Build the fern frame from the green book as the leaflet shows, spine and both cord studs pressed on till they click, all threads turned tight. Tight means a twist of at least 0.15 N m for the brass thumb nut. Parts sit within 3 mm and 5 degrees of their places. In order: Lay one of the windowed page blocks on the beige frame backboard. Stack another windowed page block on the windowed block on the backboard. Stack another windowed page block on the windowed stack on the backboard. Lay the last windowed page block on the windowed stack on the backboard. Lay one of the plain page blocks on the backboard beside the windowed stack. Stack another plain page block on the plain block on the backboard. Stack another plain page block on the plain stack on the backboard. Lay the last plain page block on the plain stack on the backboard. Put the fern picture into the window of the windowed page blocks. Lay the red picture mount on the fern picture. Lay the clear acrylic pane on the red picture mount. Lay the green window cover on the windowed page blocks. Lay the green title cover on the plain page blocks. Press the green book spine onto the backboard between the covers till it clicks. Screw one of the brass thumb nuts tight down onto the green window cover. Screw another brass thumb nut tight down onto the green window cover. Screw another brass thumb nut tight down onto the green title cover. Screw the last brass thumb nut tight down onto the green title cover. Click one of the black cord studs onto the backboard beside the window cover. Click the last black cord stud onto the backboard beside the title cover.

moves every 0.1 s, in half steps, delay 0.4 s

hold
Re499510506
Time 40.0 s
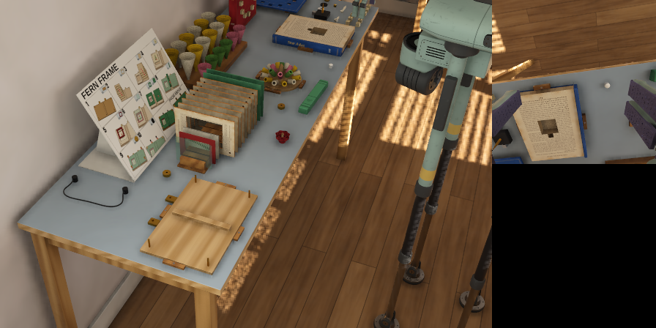C539 R609752780500600500449500414120e687718742

Re498524514
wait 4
B498502500
B495506501
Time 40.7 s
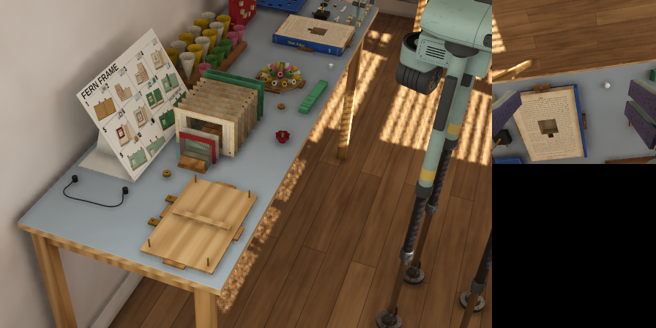C539 R609752780500600500449500414120e686721744

B491511503
B486516505
B482521505
B478525506
B475530507
B471533509
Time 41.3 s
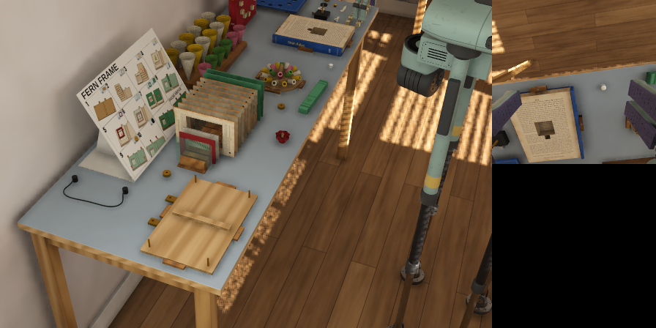C539 R609752775500600500450500413120e687721739

B469536509
B466539510
B464542510
B462544511
B462544511
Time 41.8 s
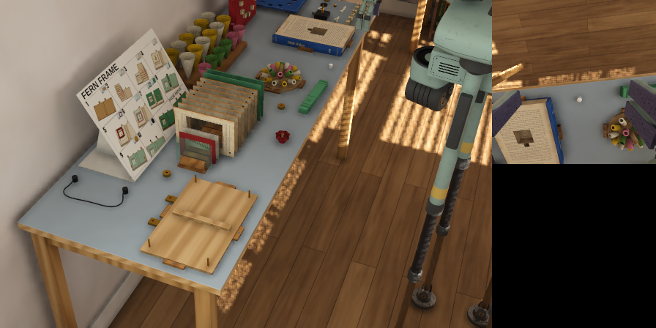C539 R610752755500600500452500412120e688721723

B462544511
B462543511
B462544511
B463543511
B465541510
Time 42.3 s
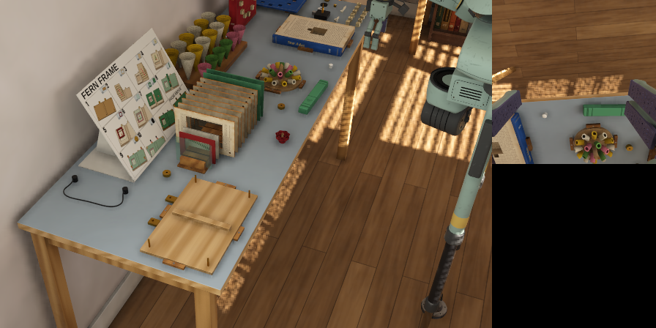C539 R611752723500600500456500410120e690721695

B468537509
B470534509
B472532508
B476528507
B480524506
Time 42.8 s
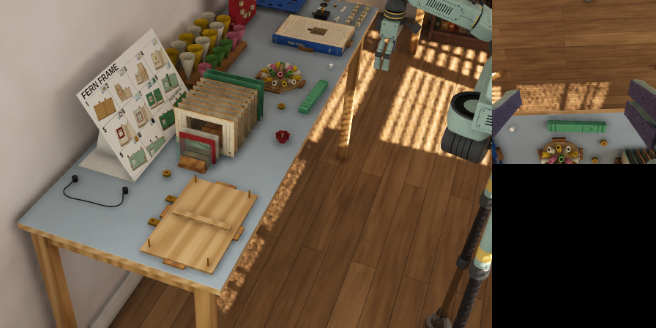C539 R614752689500600500459500409120e695721661

B484519505
B488514504
B492509502
hold
hold
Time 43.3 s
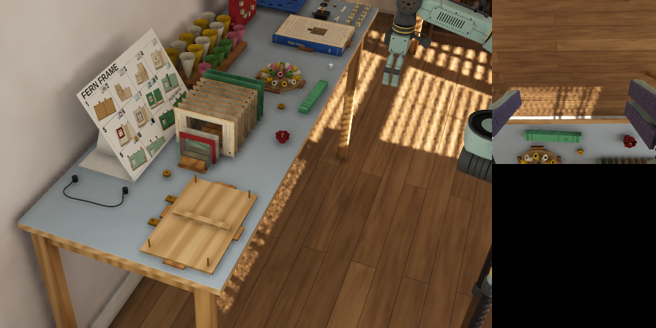C539 R617752669500600500462500408120e698721643

hold
hold
hold
hold
R494504504503494499500
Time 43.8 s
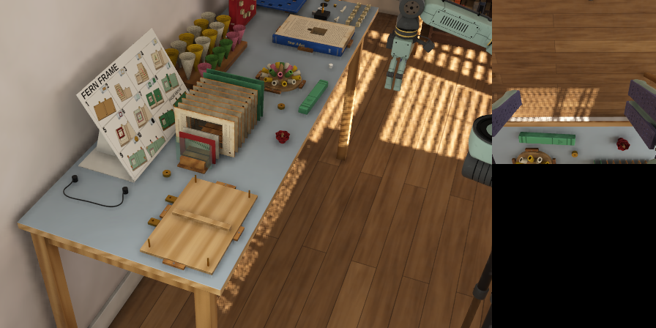C539 R617752666500600500462500408120e699721641

R485512508509486500500
R472522516516476499500
R461530521521464497500
R448534526527454495500
R431536527534442494500
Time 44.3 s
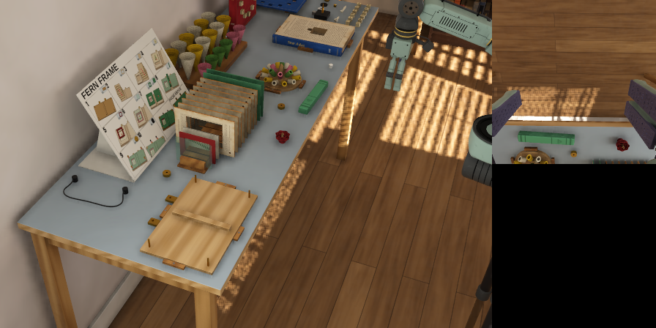C539 R616753667500600502466502406120e698721641

R416534526541430493500
R401532521546420491500e451530528
R388526510550414489500e446536529
R373520496555408487500e438536528
R361508480561402485500e435534524
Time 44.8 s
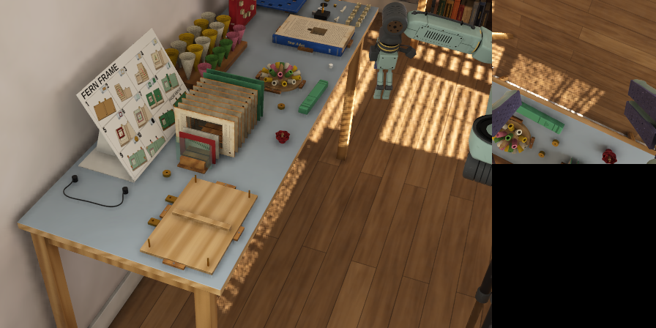C539 R601762673498596528511528405120e689725647

R358498458566402483500e434536521
R356488435570402483500e429540519
R358482412574404485500e430540515
R368474392575408487500e433536510
R385468375573416491500e437538507
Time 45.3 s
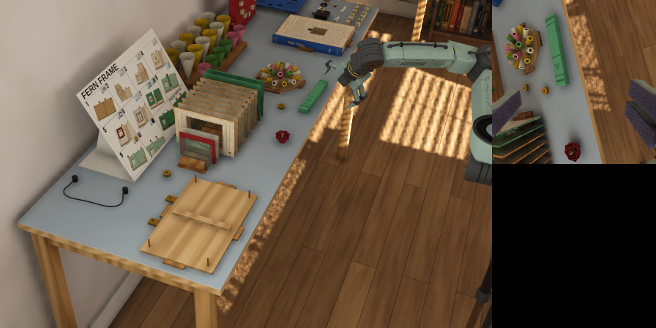C539 R568765671472575560576556466120e673734654

R402466366571424495500e440538504
R422466367565434498500e448530502
R441470374559444502500e453524497
R459472387551454505500e461524497
R474476407539464506500e470524497
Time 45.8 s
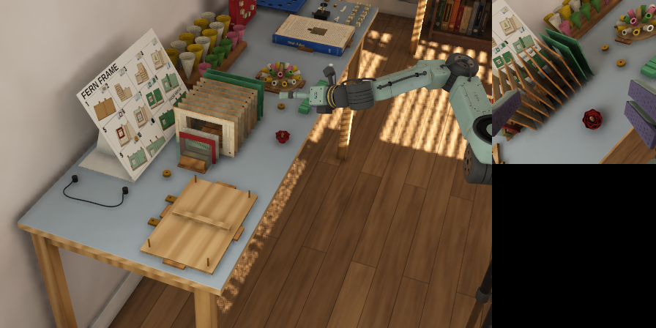C539 R536759643429539559571536561120e655743656

R484480428530474506500e479516499
R490488455519484502500e486508498
R496496480508492502500
hold
hold
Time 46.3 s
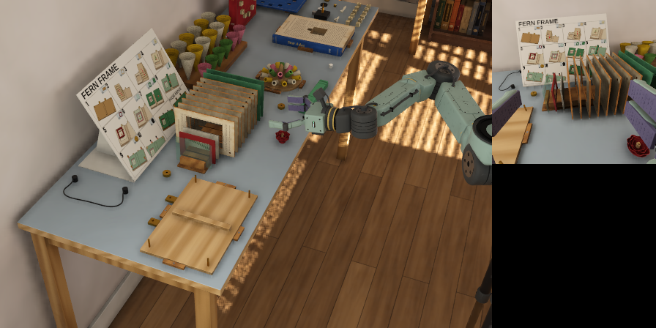C539 R526752616410516540541503591120e645748656

hold
hold
hold
R496504503500500500460
R491508505502500501460
R488512506501500503460
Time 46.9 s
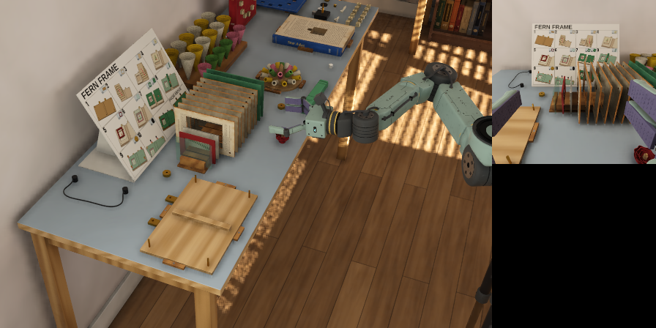C539 R525752614408514537538500593120e645749656

R488514507501500503460
R484518510501500503460
R481522511503500504460
R478524514502500505460
R478526514502500505460
R475528515502500505460
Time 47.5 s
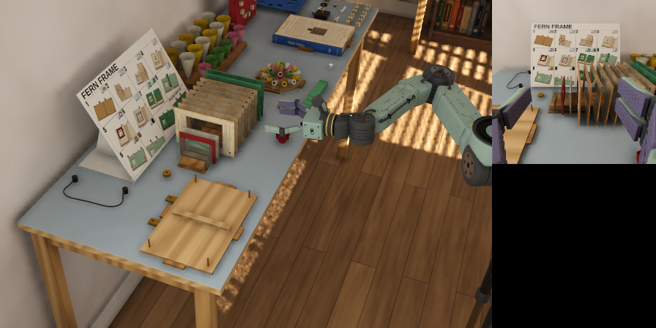C539 R523754615408512537538500593093e644751655

R473530514502500505460
R474530516502500505461
R474528516502500505500
R477528516
R478526514503500504500
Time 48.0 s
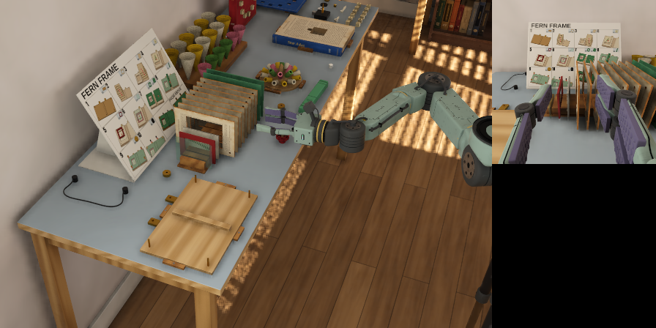C539 R517760618408508538538500593051e642757655

R480524513502500505500
R481520511
R484516510501500503500
R488514507
R493512505501500503500
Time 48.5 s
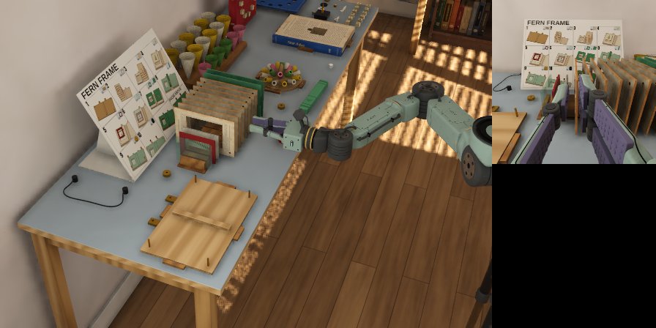C539 R511768623408504538538500592013e640764654

R494506504
R496504503
hold
hold
hold
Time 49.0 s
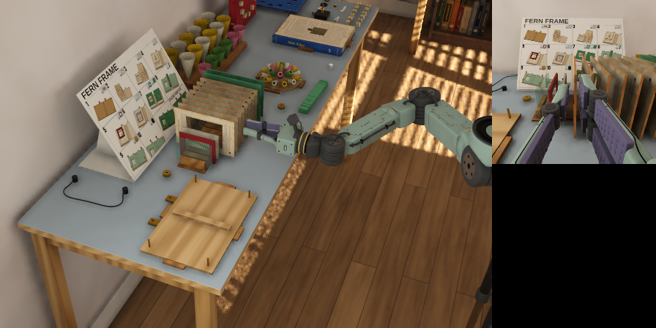C539 R507772625407500538538500593012e638768653

R483500507
R466500515
R456502518
R455502520
R457502519500498500500
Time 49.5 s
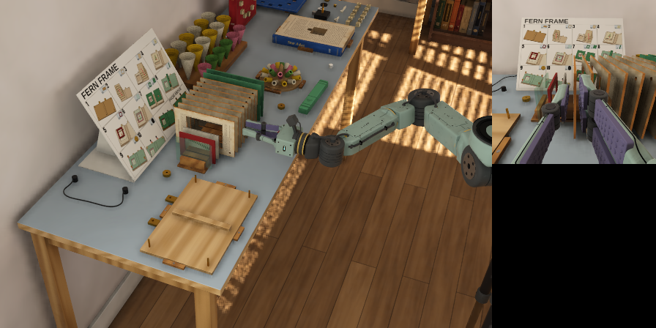C539 R506772626407500538538500593013e637769653

R465502517
R480502508
R493500501
R500500500
hold
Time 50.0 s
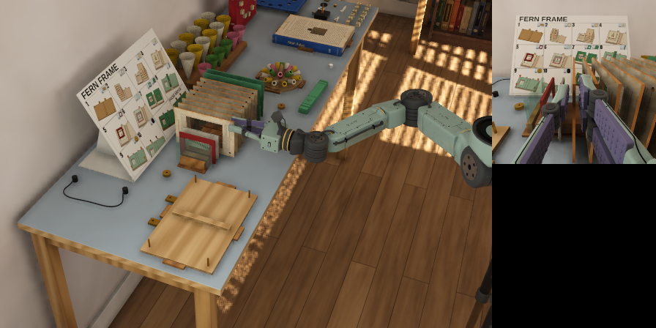C539 R495773630407500537537500593013e632769651

hold
R500500500
R500500500500500500487
hold
hold
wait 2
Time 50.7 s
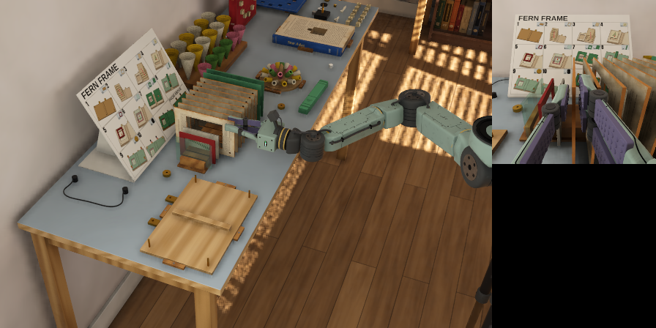C539 R494773631407500537537500593012e630768651

hold
hold
hold
R500488500
R503466499
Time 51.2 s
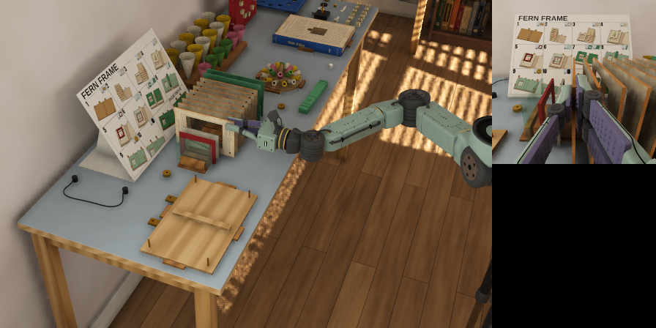C539 R494773631407500537537500593003e630768651

R511436496
R524412492
R538406485
R552410479
R553428477
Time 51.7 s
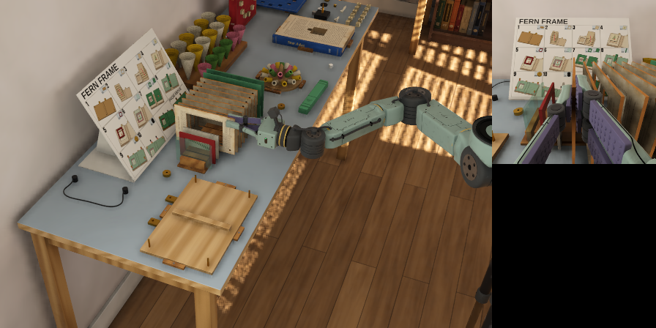C539 R494766631407500537537500593003e631764652

R542448482
R524468492
R511486496
hold
hold
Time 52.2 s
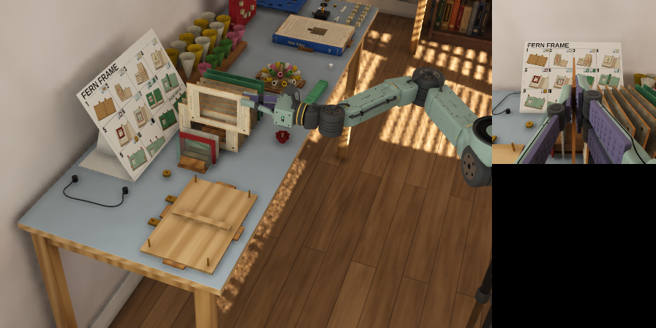C539 R505747626407500537537500593003e636752654

hold
hold
R497502483491500505500
R492504461480500508500
R487508431467500513500
R484510414459500516500
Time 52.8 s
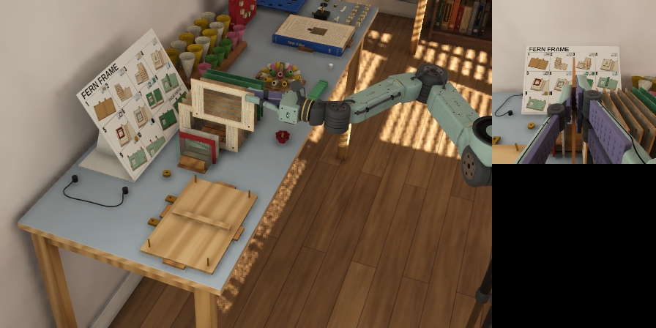C539 R507744625407500537537500593003e638749654

R483510403453500519500
R481512397450500520500
R482514396449500522500e409562440
R481518393448500521500
R481524397450500520500
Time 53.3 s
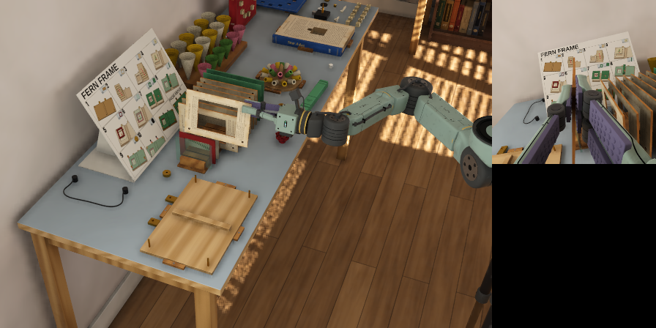C539 R504746608407500537535532588003e623762649

R480536395448500521500
R480550395448500521500
R481564393448500521500
R481576397450500520500e464574409
R483586403453500519500e477570414
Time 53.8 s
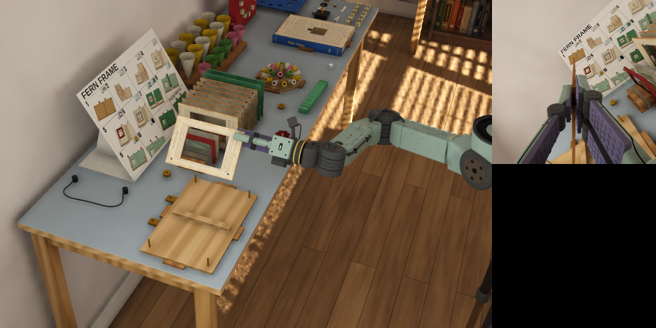C539 R500751584407500537527570566003e605775636

R484590408456500518500e487566416
R485584420461500517500e494558426
R488570432467498513500
R492554452476498508500
R495542473487500505500
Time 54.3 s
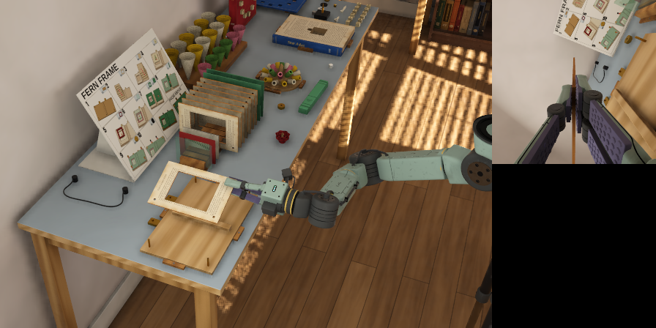C539 R494772555407500538510596525003e592798608

R498540486492500503500
R498540495
R499536497
R500522500
hold
